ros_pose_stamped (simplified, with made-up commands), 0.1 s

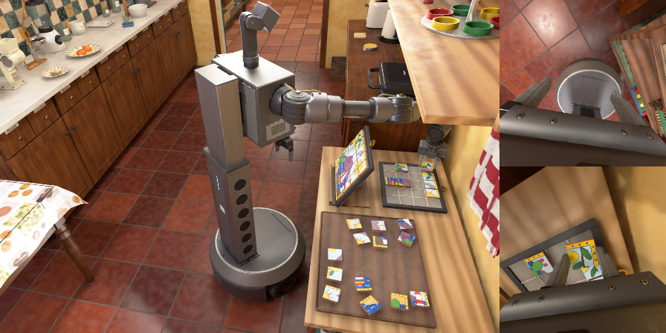R 650 -496 779, 11 7 -99, 54 -84 0, 49. L 295 117 643, 0 0 -100, 0 -100 0, 110. Base. Camera -652 -1136 1826, 39 68 -63, 83 -55 -7
right_pose: {position: {x: 0.6498, y: -0.4957, z: 0.7787}, orientation: {x: -0.957, y: -0.282, z: -0.062, w: 0.016}}
right_gripper: {position: 0.0493}
left_pose: {position: {x: 0.2947, y: 0.1168, z: 0.6427}, orientation: {x: -1.000, y: 0.000, z: 0.000, w: 0.000}}
left_gripper: {position: 0.1100}
base: {forward: 0.0000, left: 0.0000, turn_left: 0.000}

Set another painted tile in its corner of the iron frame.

right_pose: {position: {x: 0.6585, y: -0.4937, z: 0.7708}, orientation: {x: -0.930, y: -0.362, z: -0.061, w: 0.020}}
right_gripper: {position: 0.0446}
left_pose: {position: {x: 0.2945, y: 0.1164, z: 0.6432}, orientation: {x: -1.000, y: 0.000, z: 0.000, w: 0.000}}
base: {forward: 0.0001, left: 0.0000, turn_left: 0.000}
